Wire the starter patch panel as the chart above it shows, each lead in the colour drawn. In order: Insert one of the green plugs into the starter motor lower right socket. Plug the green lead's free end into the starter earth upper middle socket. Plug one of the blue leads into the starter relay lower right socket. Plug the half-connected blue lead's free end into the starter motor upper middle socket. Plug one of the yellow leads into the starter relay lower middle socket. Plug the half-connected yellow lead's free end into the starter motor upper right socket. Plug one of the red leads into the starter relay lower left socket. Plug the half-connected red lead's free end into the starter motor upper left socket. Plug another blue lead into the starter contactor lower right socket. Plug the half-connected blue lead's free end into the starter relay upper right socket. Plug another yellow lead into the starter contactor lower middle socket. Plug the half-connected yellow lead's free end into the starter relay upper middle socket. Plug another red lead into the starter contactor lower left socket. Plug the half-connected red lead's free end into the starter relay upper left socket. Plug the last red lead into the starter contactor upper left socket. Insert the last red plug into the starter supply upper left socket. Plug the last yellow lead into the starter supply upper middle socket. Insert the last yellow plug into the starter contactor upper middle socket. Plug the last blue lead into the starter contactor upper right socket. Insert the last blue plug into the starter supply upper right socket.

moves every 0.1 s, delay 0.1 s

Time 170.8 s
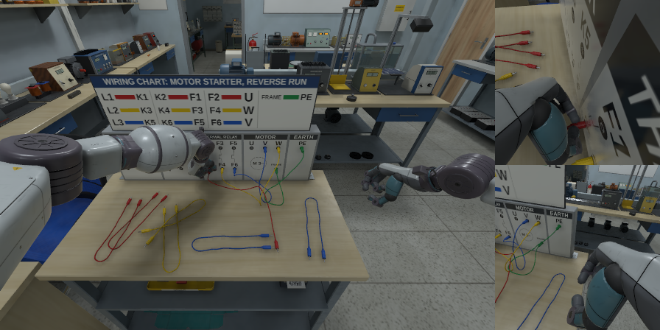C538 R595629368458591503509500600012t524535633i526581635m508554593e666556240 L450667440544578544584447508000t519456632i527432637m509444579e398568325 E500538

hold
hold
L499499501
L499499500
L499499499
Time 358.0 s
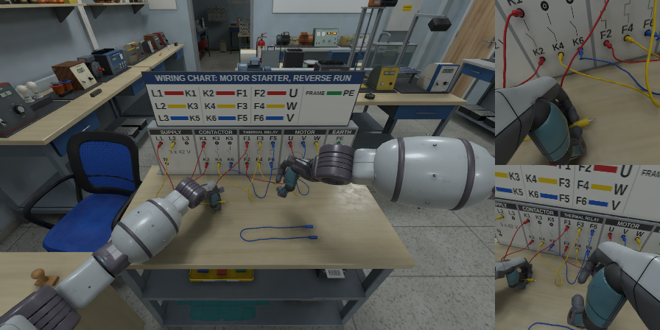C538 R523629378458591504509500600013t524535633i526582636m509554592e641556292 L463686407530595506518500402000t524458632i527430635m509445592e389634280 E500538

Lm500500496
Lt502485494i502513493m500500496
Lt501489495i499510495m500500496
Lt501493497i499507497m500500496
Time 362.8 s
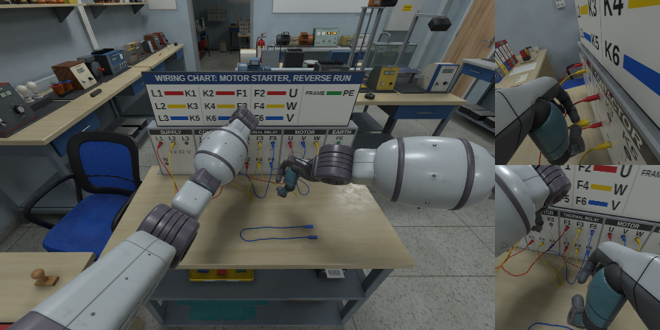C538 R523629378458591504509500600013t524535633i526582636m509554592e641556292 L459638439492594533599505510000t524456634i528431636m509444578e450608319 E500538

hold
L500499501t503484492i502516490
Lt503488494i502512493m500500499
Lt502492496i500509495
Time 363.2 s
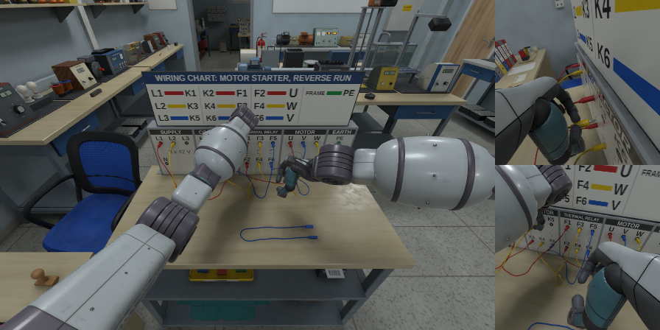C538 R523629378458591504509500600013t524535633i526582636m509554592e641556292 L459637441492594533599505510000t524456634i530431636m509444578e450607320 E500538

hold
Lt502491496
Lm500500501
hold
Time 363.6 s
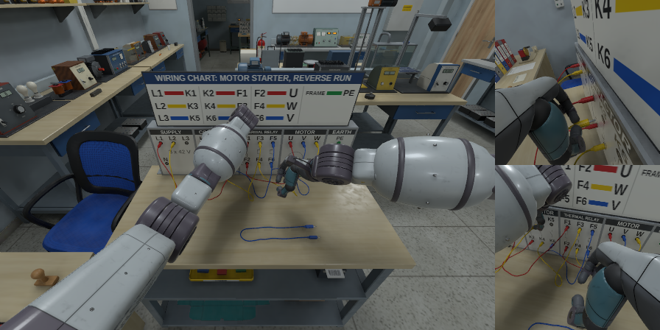C538 R523629378458591504509500600013t524535633i526582636m509554592e641556292 L459638441492594534599505510000t524456634i527431636m509444578e450607320 E500538

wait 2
L500500501t502490495i502510494
L501499503500501500500t502489495
L502499504501502500500
L502499505501502500500
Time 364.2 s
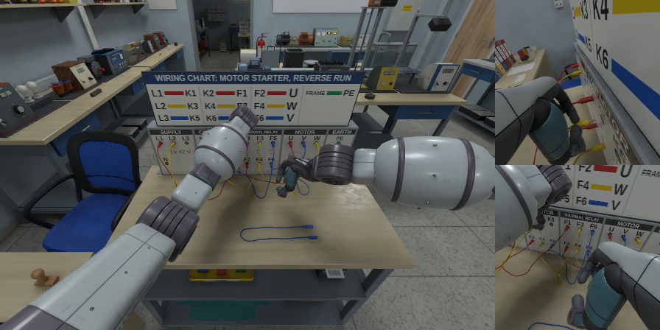C538 R523629378458591504509500600013t524535633i526582636m509554592e641556292 L459637442492594534599505509000t524456634i527431636m509444579e450607320 E500538

L501499505501502500500
L501498505501503500500
L501500505
L500500505
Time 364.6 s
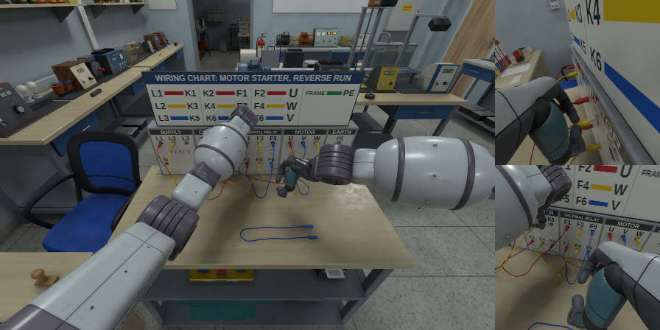C538 R523629378458591504509500600013t524535633i526582636m509554592e641556292 L460637444494593535600505506000t524456634i527431636m509444579e450606321 E500538

L500499505500501500500
L500500505
L501500505t502488495i502511494
Lt503486493i503513492
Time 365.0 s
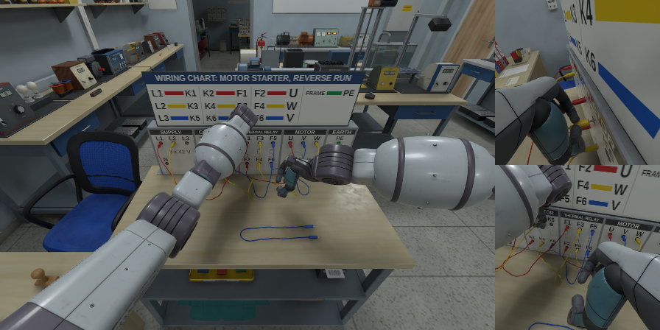C538 R523629378458591504509500600013t524535633i526582636m509554592e641556292 L459637446494593535600505505000t523456633i527431636m509444579e451604322 E500538

Lt503484492i503515491
Lt503483491i503517489
Lt503481490i502519488
Lt504479488i502521486
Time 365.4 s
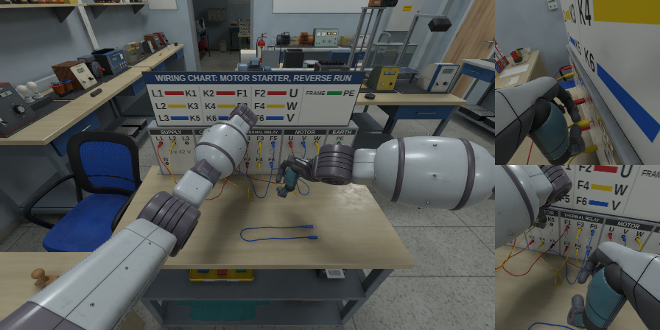C538 R523629378458591504509500600013t524535633i526582636m509554592e641556292 L459637446494593535600505505000t523456634i529431636m509444579e451604322 E500538

hold
Li504520486
hold
hold
L500500500t503483491i503517489m500500499
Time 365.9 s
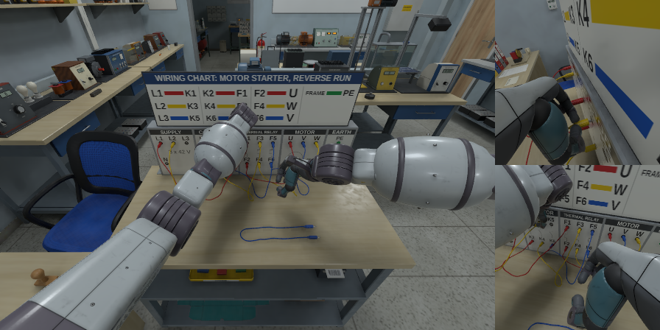C538 R523629378458591504509500600013t524535633i526582636m509554592e641556292 L460637446494593535600505505000t524455633i527431636m509444579e451604322 E500538

Lt503486493i503514491
Lt502490496i502511494
Lt502488494i500513492
Lt502486493i500515491
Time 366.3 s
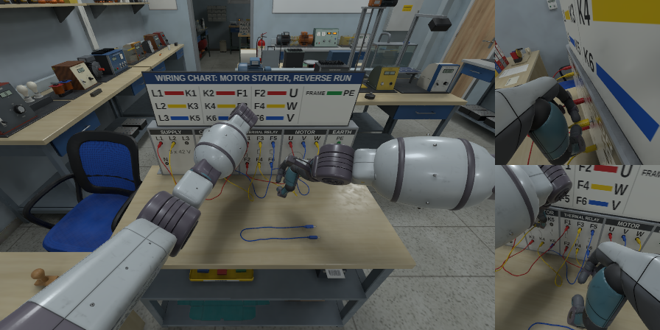C538 R523629378458591504509500600013t524535633i526582636m509554592e641556292 L459637446494593535600505505000t524456634i530431637m509444578e451604322 E500538

Lt503484491i503516490m500500501
Lt503486493i502515491
Lt503485492i498517488
Lt504482490i503518488
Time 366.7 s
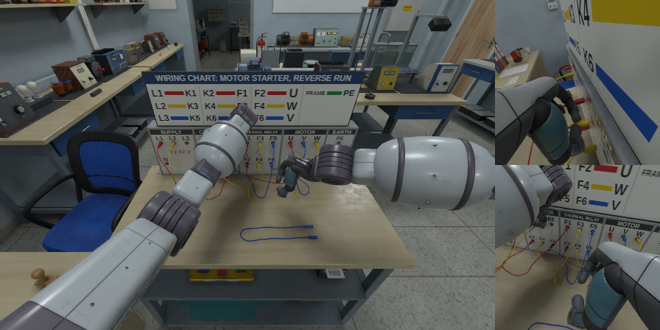C538 R523629378458591504509500600013t524535633i526582636m509554592e641556292 L460637446494593535600505505000t523455634i527431637m509444578e451604322 E500538

Lt503485492i503515490m500500499
Lt503489495i502511493
Li501512493
Lt503487493i500514491
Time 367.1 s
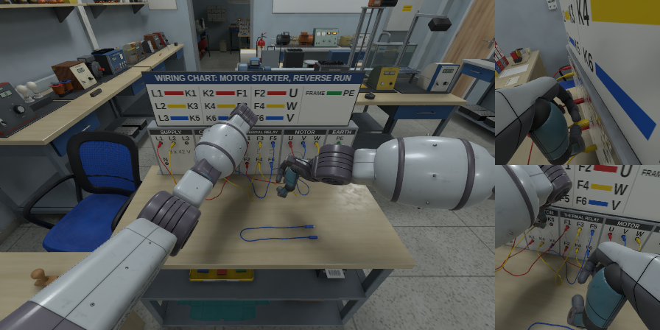C538 R523629378458591504509500600013t524535633i526582636m509554592e641556292 L460637446494593535600505505000t523456634i529431637m509444578e451604322 E500538

Li502513492
Lt503490495i501511493
Li502510494
Li502511493m500500501
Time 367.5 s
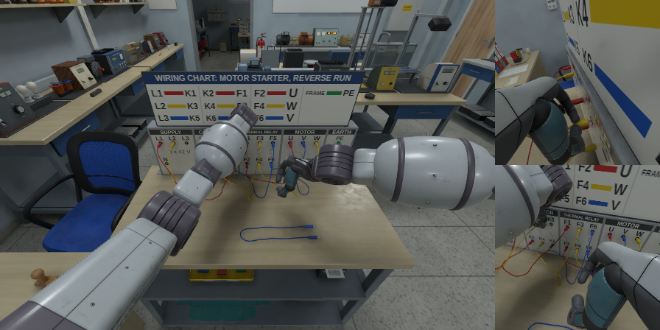C538 R523629378458591504509500600013t524535633i526582636m509554592e641556292 L460637446494593535600505505000t524456634i528431636m509444578e451604322 E500538

L500499501t503489495
L500498502e497495503
L500497504i502512493e495492504
L500498505t503486493i502514491e497491505
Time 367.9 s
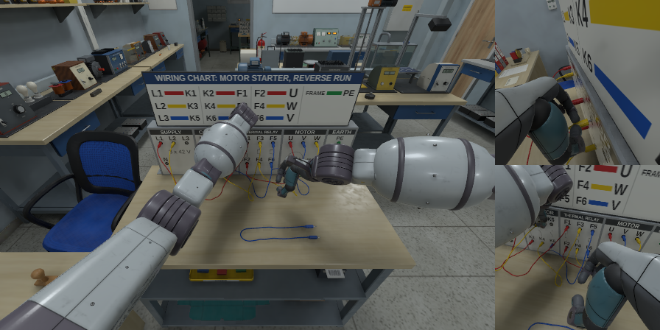C538 R523629378458591504509500600013t524535633i526582636m509554592e641556292 L460636447494593535600505505000t523456634i528431636m509444578e450602323 E500538

L500499506501500500500t504484491i503517489e499493503
L500499507502500500500t505481490i503519488
L499499508502500500500t506480489i505520486
L500499509t506478488i505522485
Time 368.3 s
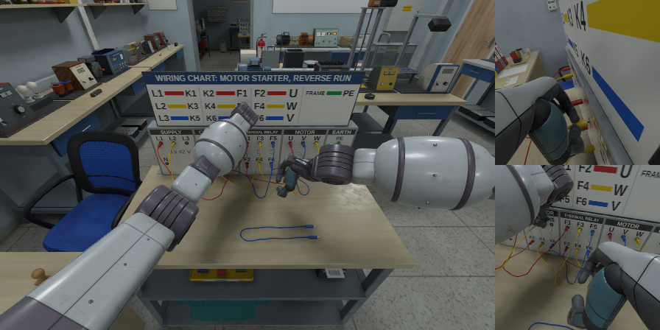C538 R523629378458591504509500600013t524535633i526582636m509554592e641556293 L460636448494593537600505505000t522455633i527431637m509444579e450601324 E500538

L500499510t507478488
L500499511t506478488
L500499510
L500501501500500500500
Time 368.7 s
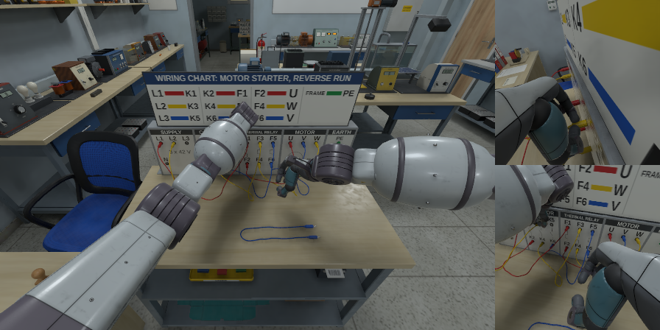C538 R523629378458591504509500600013t524535633i526582636m509554592e641556293 L460636450494593537600505505000t521455633i527431637m509444579e451599324 E500538

L500500500
hold
hold
L500500502
